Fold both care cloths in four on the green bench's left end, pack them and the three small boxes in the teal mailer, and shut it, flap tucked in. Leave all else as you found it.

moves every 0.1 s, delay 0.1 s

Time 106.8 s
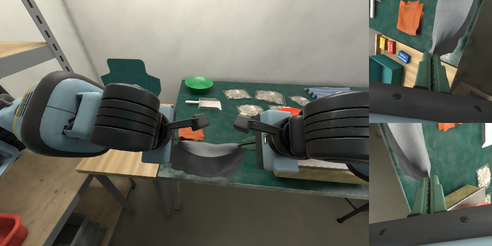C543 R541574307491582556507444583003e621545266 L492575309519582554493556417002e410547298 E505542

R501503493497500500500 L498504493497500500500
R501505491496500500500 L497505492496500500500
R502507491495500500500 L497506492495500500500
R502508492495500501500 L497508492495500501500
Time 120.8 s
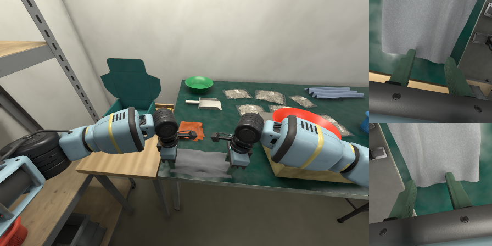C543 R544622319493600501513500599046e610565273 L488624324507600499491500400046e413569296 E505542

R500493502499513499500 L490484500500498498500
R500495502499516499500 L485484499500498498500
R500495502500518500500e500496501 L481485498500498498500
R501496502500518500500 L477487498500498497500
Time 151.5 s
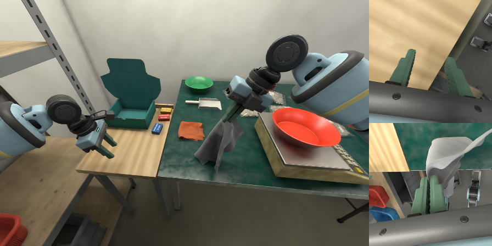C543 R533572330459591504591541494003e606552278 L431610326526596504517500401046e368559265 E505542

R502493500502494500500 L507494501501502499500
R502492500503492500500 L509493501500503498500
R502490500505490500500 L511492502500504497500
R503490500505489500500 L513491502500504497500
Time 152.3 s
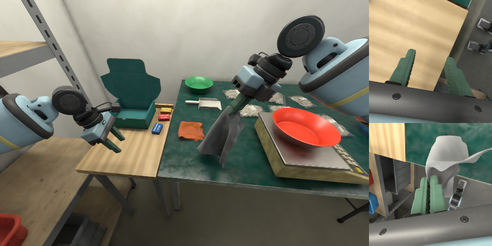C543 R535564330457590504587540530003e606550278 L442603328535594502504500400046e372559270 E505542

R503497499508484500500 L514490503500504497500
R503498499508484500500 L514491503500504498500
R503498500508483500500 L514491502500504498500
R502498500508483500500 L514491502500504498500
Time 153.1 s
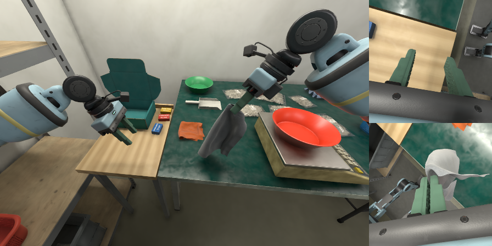C543 R538562329456590504559525577003e608550277 L453595330542591496492500400046e379559278 E505542

R502499500508484500500 L511493503500504498500
R502500499508484500500 L512493502500504497500
R502500499508484500500 L511494502500504497500
R502500500508483500500 L511494502500504498500
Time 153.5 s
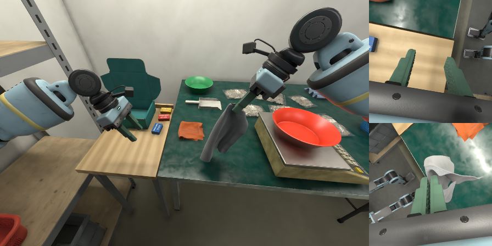C543 R538562329455589504540516590003e608550277 L458592331544589494486500401046e381558280 E505542

R502499500508483500500 L512494503499503498500
R501500500508484499500 L511494503499503498500
R501500500508484499500 L511495502500503499500
R501500500508483499500 L511495503500503499500
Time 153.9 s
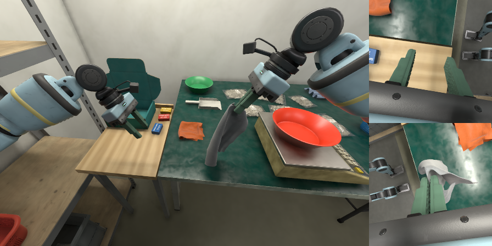C543 R539561329455589504513503599003e608551277 L463589333547588490481500402046e386558284 E505542

R502500500509484500500 L511495503500503499500
R502500500509484500500e503499498 L510495503500503499500
R502500500508484499500 L511495502500503499500
R502500500508483499500 L511495502500503499500
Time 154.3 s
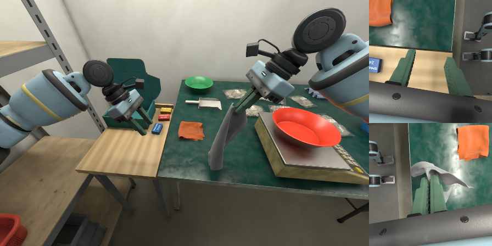C543 R540562329455589504488489599003e608551277 L468587334547587488476500403046e390558288 E505542

R501500500508483499500 L510496503500503499500
R501500500508484500500 L510496503500502499500
R501500500508484500500 L510496502499502498500
R502500500508484499500 L509496502499503499500
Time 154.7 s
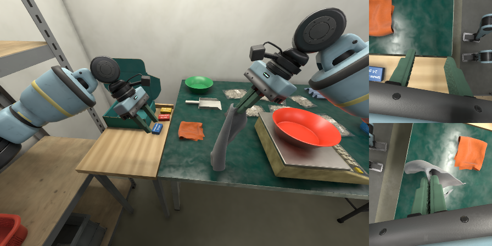C543 R540562329455589503463478590003e608552276 L473585335549586485472500404046e394558290 E505542

R501500500508485499500 L509496503500503499500
R501500499507486500500 L509497503500502499500
R501500499507487500500 L508498502500502499500
R501500500506489499500 L506498501500502499500
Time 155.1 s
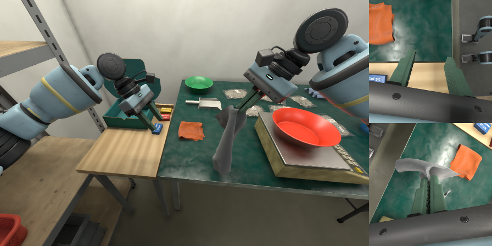C543 R541562329455589504446469579003e608553276 L476584336549585483469500405046e397557292 E505542

R501500500505490499500 L505498501500502499500
R500499500504492500500 L504498501
R500500500503493500500 L504499501500501500500
R500500500503495500500 L503499501
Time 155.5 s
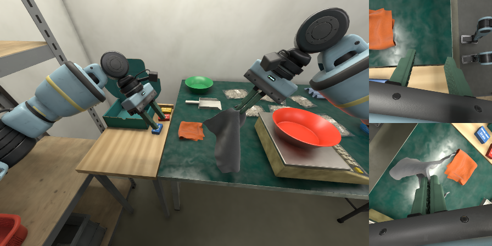C543 R541562329455589504435464567003e608553276 L479583337550585482466500406046e400557293 E505542

R500500500502496500500 L502500501
hold
hold
hold
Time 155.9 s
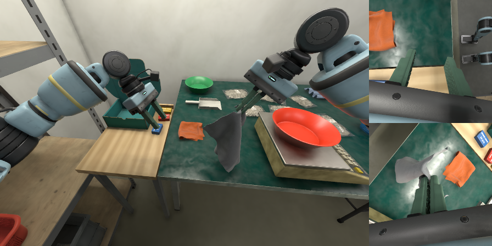C543 R541562329455589504432463564003e608553276 L479583337550585482466500406046e401557294 E505542

hold
hold
hold
hold
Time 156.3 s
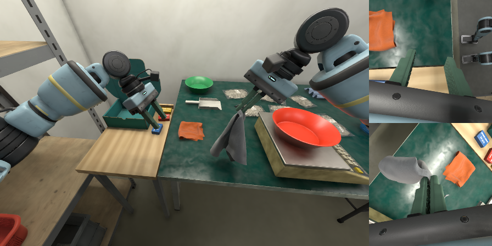C543 R541562329455589504432463564003e608553276 L479583337550585482466500406046e401557294 E505542

hold
hold
hold
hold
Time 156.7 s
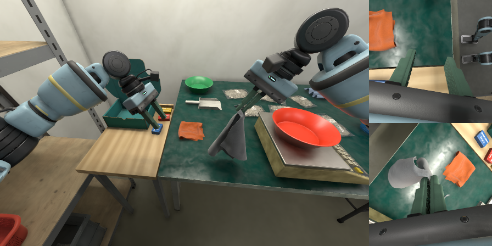C543 R541562329455589504432463564003e608553276 L479583337550585482466500406046e401557294 E505542

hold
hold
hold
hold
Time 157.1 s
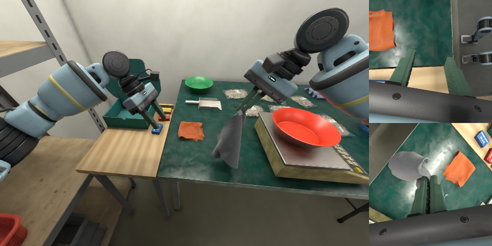C543 R541562329455589504432463564003e608553276 L479583337550585482466500406046e401557294 E505542

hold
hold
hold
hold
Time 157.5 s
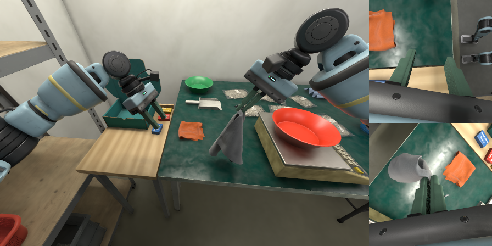C543 R541562329455589504432463564003e608553276 L479583337550585482466500406046e401557294 E505542

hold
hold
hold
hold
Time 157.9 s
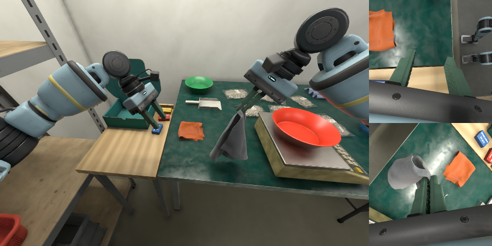C543 R541562329455589504432463564003e608553276 L479583337550585482466500406046e401557294 E505542

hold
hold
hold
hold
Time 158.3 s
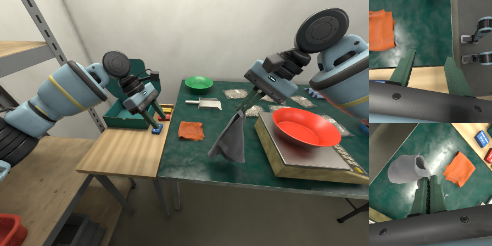C543 R541562329455589504432463564003e608553276 L479583337550585482466500406046e401557294 E505542

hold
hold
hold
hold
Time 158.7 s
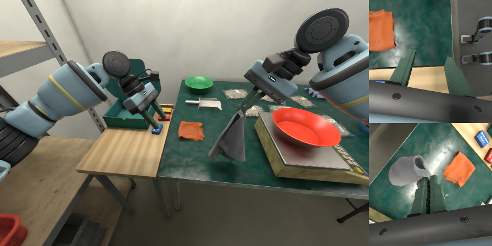C543 R541562329455589504432463564003e608553276 L479583337550585482466500406046e401557294 E505542

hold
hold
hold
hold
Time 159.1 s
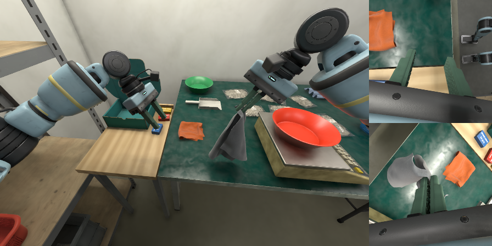C543 R541562329455589504432463564003e608553276 L479583337550585482466500406046e401557294 E505542

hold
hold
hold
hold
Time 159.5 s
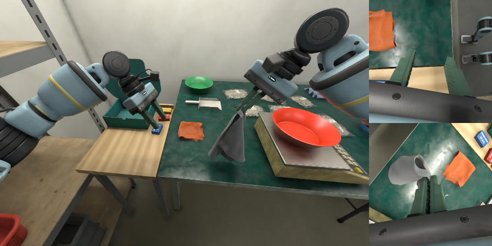C543 R541562329455589504432463564003e608553276 L479583337550585482466500406046e401557294 E505542

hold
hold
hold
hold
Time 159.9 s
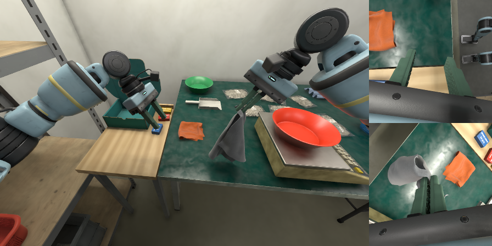C543 R541562329455589504432463564003e608553276 L479583337550585482466500406046e401557294 E505542

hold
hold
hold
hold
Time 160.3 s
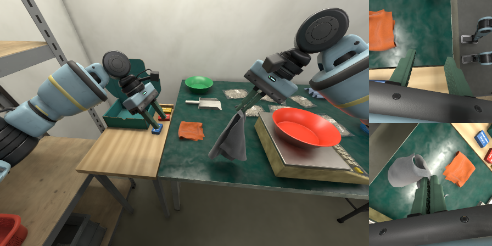C543 R541562329455589504432463564003e608553276 L479583337550585482466500406046e401557294 E505542

L505500500499501497500
L511501499498501494495
L519502498496501490500e506507502
L524503497495502487496
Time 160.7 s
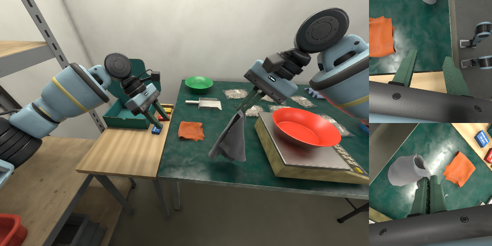C543 R541562329455589504432463564003e608553276 L483583337555581480465500406041e402558294 E505542

L528504496494503485500
L530505495494502483497
L531505495494502483500
L531505495494502485497
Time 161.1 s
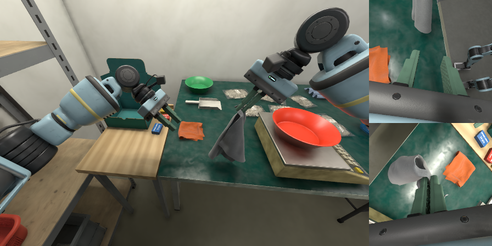C543 R541562329455589504432463564003e608553276 L497585334573561469461500408034e408568294 E505542

L531505493494502487500
L530505492494501487500
L530506491495501487500e516518497
L529507490495501488496e516517497
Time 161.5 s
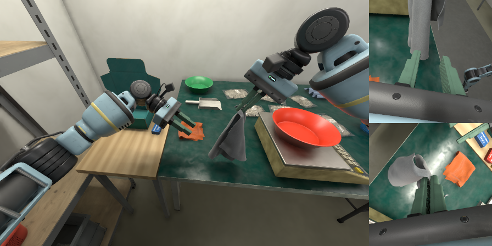C543 R541562329455589504432463564003e608553276 L509587331582544463459500409031e415575294 E505542

L528507490495501489500
L526506491495501490500
L520504493497501492500
L513503495498500495500
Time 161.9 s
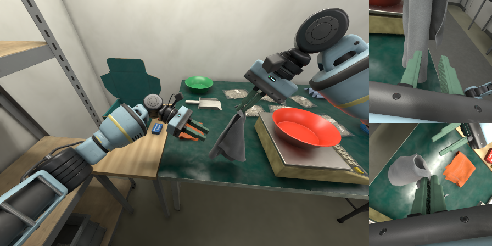C543 R541562329455589504432463564003e608553276 L522590327587526459457500410027e424584292 E505542

L506502497
hold
L500500500500500500500
hold
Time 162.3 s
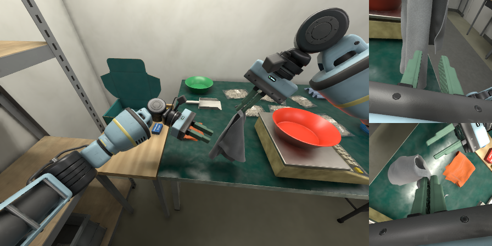C543 R541562329455589504432463564003e608553276 L523591326588524459458500409027e425585291 E505542

hold
hold
hold
hold
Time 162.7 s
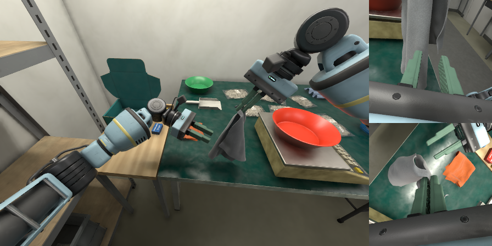C543 R541562329455589504432463564003e608553276 L523590326588524459458500409027e425585291 E505542

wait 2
L502499495500500500496
L504498490500500500494
L505498488
L506498488
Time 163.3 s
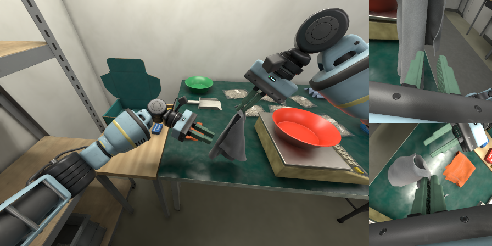C543 R541562329455589504432463564003e608553276 L525590323588525459458500409021e424586291 E505542

L509500491
L511502494
L512503494
L513502494e506500501
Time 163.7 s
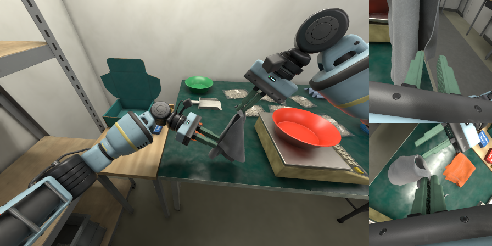C543 R541562329455589504432463564003e608553276 L528590320588525459458500409021e425587290 E505542

L513502494e506500501
L512502495e506501500
L507501497e504501500
L502500499e501500500
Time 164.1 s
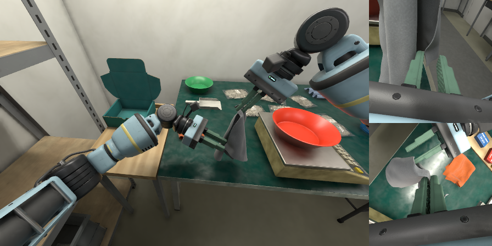C543 R541562329455589504432463564003e608553276 L534591317588524459458500409021e428588290 E505542

hold
hold
hold
hold
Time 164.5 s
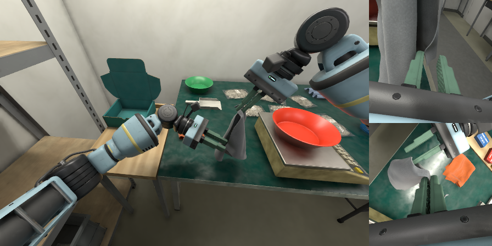C543 R541562329455589504432463564003e608553276 L534591317588524459458500409021e428588290 E505542

hold
hold
hold
hold
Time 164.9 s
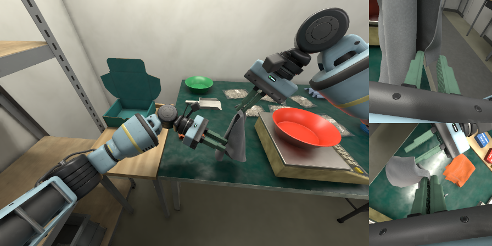C543 R541562329455589504432463564003e608553276 L534591317588524459458500409021e428588290 E505542

hold
hold
hold
hold
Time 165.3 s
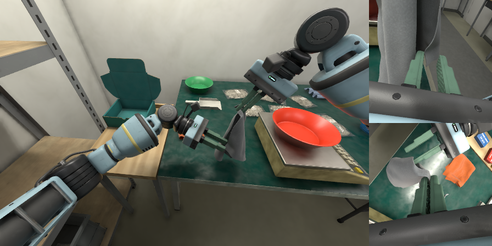C543 R541562329455589504432463564003e608553276 L534591317588524459458500409021e428588290 E505542

hold
hold
hold
hold
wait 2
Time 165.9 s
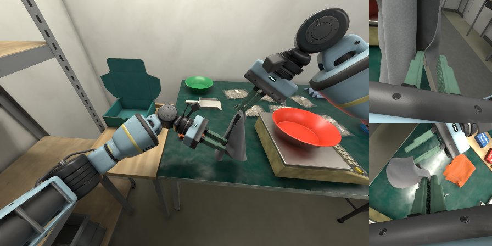C543 R541562329455589504432463564003e608553276 L534591317588524459458500409021e428588290 E505542

hold
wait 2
L505502498
L510503496
L512504495
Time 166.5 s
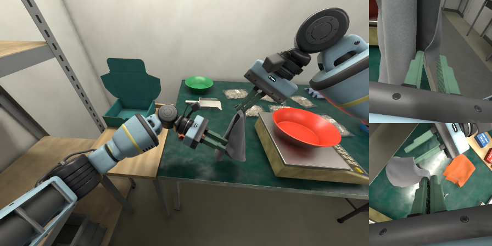C543 R541562329455589504432463564003e608553276 L535591316588524459458500409021e429588290 E505542

L511504496
L507502497
hold
hold
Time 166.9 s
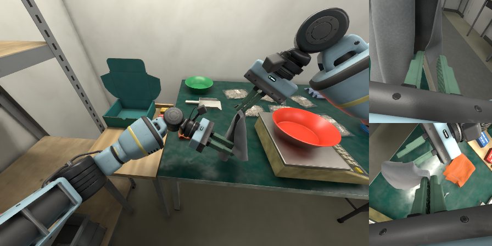C543 R541562329455589504432463564003e608553276 L539593315588524459458500409021e432589290 E505542

L499500500500500500494
hold
hold
hold
